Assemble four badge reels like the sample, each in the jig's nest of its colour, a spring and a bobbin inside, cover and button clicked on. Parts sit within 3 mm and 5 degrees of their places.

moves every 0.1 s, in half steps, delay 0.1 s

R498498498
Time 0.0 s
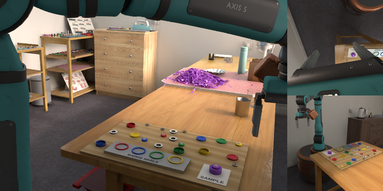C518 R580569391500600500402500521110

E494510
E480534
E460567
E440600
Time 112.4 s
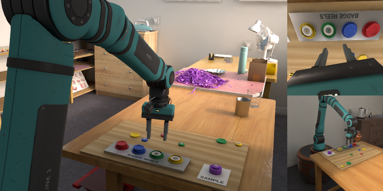C518 R521616487499600500402500521049

R629498546
R629498546
R629498546
R631498547
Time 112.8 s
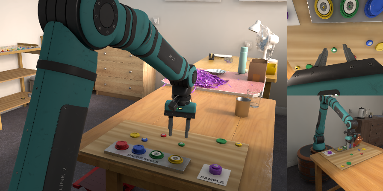C518 R544616496499600500402499521049

R631496545
R629498548
R627504546
R622512545
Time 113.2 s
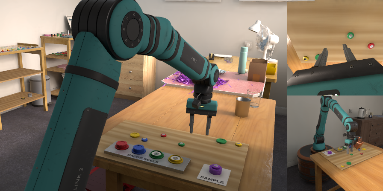C518 R562616502499600500402499521049

R607528538
R584540529
R558542520
R536536513
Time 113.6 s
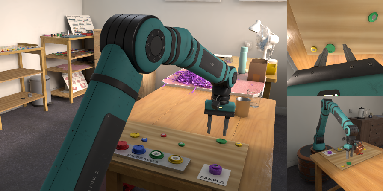C518 R579621509499600500402500521049

R518520506
hold
hold
hold
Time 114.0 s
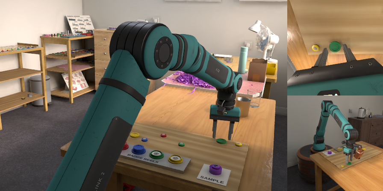C518 R582625510500600500402500521049

hold
R498508498
R498516498
R500518498
R500514500
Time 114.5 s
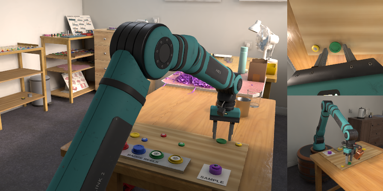C518 R582627510500600500402500521049

hold
hold
hold
R498498498500500500486
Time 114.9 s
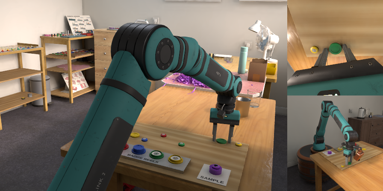C518 R582628510500600500402500521049

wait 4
R498496498500500500494
hold
hold
R498484498
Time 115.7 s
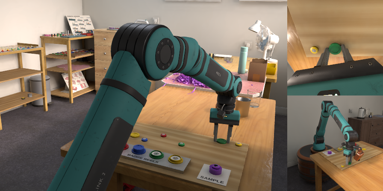C518 R582628510500600500402500521039

R498468498
R495446497
R486434491
R456440475
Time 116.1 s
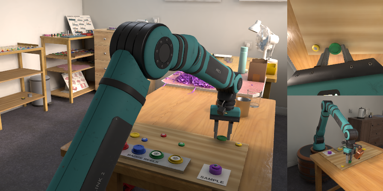C518 R582622509500600500402500521039

R421456456
R395474441
R383486433
R378494430500500500500
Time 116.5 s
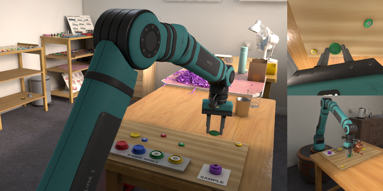C518 R566617501500600500402500521039

R378496430
R376496431
R376496431
R376498429
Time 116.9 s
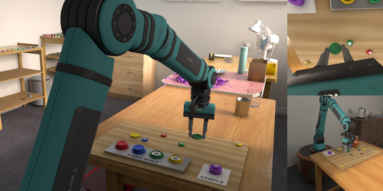C518 R546617490500600500402500521039

R376498431
R378498428
R379496432
R390496438
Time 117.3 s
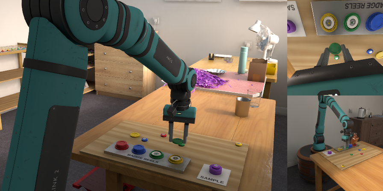C518 R530617480500600500402500521039

R404498445
R428498458
R448498470
R471498482
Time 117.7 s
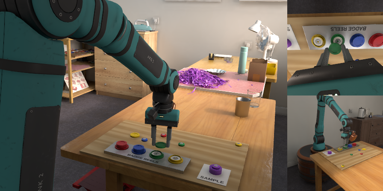C518 R516617473500600500402500521039

hold
hold
hold
hold
R498510498
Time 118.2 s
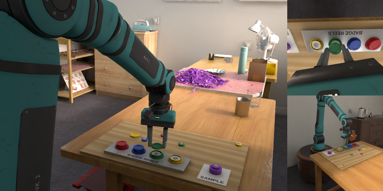C518 R515617472500600500402500521039

R498524498
R498530498
R498528498
R498518498
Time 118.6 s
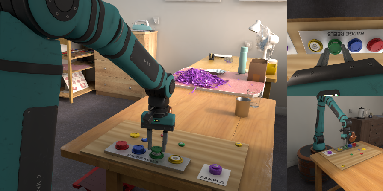C518 R515622472500600500402500521039

R498510500
hold
R498500498500500500510
hold
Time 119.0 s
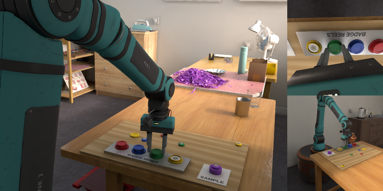C518 R515623472500600500402500521049

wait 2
R500496500
R500486500
R500474498
R500474498
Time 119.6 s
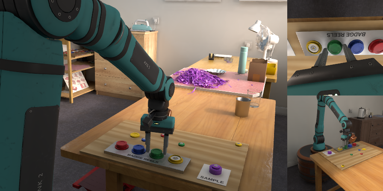C518 R515622472500600500402500521049

R498482498500500500473
R498494498
R498504498
R500510498
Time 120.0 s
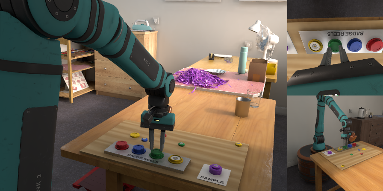C518 R515620472500600500402500521022

R500514498
R500516498
R498518498
R498522498
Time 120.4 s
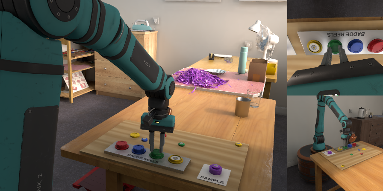C518 R515621472500600500402500521022

R498526498
R498526498500500500500
hold
hold
hold
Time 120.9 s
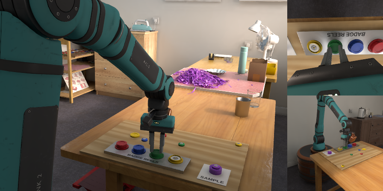C518 R515622472500600500402500521022

R498510498
R498496498
R498482498
R496470501
R491462514
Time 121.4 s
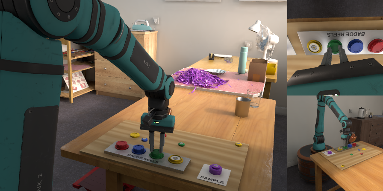C518 R515620472500600500402500521022

R483464534
R470476562
R459486587500500500527
R451494603
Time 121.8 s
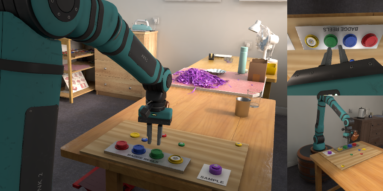C518 R510616482500600500402500521039

R448496610
R445498612
R445498614
R446506612
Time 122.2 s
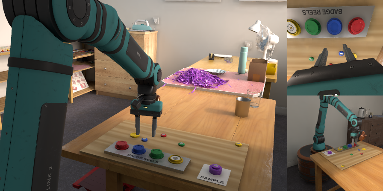C518 R502616500500600499402500521049

R448516608
R456530591
R465542573
R476540550
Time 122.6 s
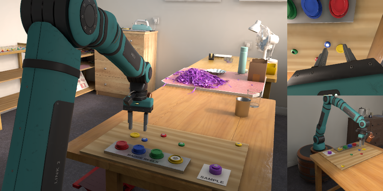C518 R495621514500600499402500521049

R484534530
R491520516
hold
hold
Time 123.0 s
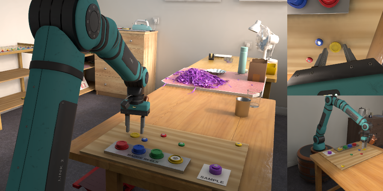C518 R494625517500600500402500521049

hold
hold
R500508500
R500516500
R500520500
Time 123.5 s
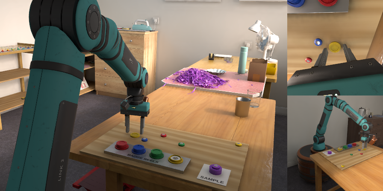C518 R494626518500600500402500521049

R500514500
R500508500
hold
hold
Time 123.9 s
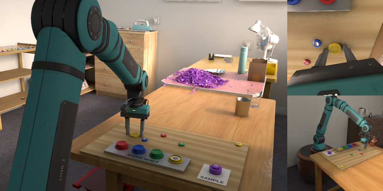C518 R494628518500600500402500521049

R500498498500500500486
hold
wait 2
R500498498502500500494
hold
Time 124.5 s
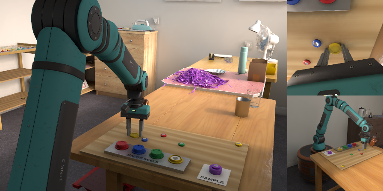C518 R494628518500600500402500521039

hold
R500498498500500500500
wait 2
R500484498
R500468498
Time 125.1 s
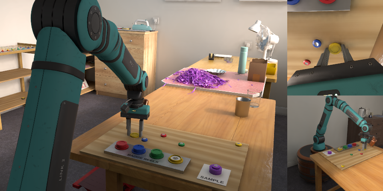C518 R494628518500600500402500521039

R501448496
R507436486
R528442459
R548456430
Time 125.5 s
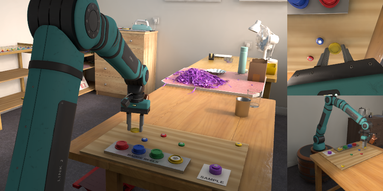C518 R495620516500600500402500521039

R565474404
R573486392
R576494387
R578496387
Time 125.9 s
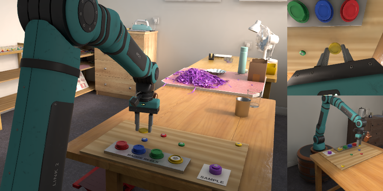C518 R506617501500600501402499521039

R578498387
R578496387
R578498387
R576498387
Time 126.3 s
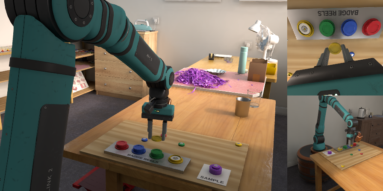C518 R519617483500600501402499521039

R568498397
R559498412
R543498433
R531496454
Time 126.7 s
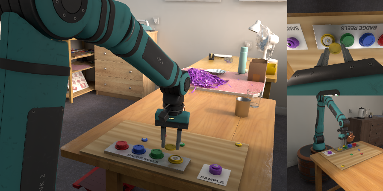C518 R529617467500600501402500521039

R516498472
hold
hold
hold
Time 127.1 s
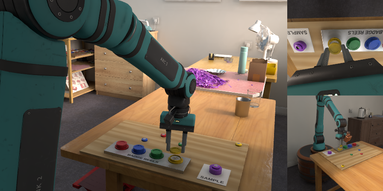C518 R531617465500600500402500521039

R500496498
hold
R500498500
R500510500
R500524500
R498530500
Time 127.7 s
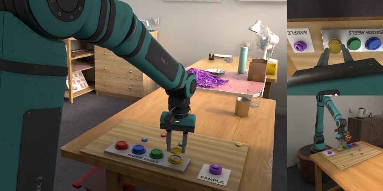C518 R531618465500600500402500521039

R498526500
R498518498
R500510498
hold
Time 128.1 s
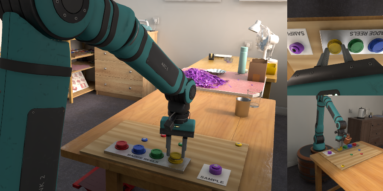C518 R531622465500600500402500521039

R498500498500500500510
hold
R498498498
hold
R500496498
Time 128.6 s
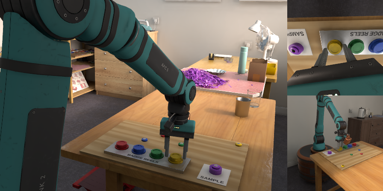C518 R531623465500600500402500521049

R500486498
R498474498
R498474498
R498482498500500500473
R498494498
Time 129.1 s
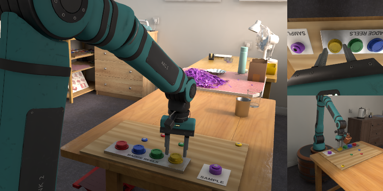C518 R531620465500600500402500521045

R500502498
R500508498
R500514498
R498518498
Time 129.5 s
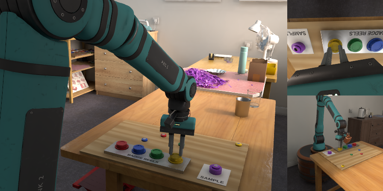C518 R531620465500600500402500521022

R498520498
R498522498
R498526498
R498526498
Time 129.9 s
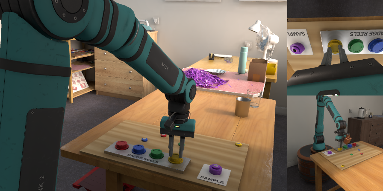C518 R531622465500600500402500521022

hold
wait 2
R498510498
R498496498
R498482498
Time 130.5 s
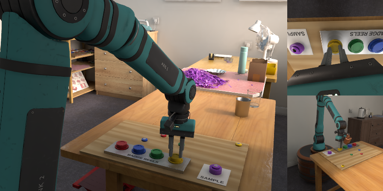C518 R531622465500600500402500521022

R498470500
R496462517
R492464541
R488476576
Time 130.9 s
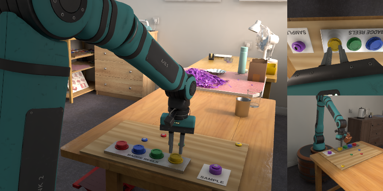C518 R531617469500600500402500521022

R486488603500500500512
R482492625
R481496631
R480496635
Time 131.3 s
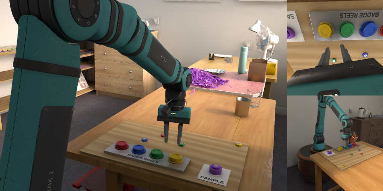C518 R529616485500600500402500521034

R480498635
R480504635
R481512631
R483528612
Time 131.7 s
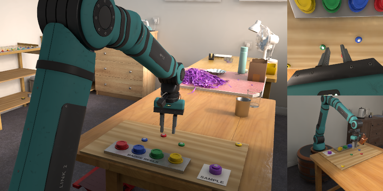C518 R526617506500600499402500521034

R487542589
R491542561
R494534538
R496520521
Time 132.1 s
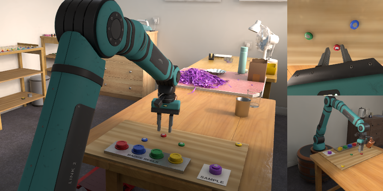C518 R524623519500600500402500521034

hold
R498504502
hold
R498498498
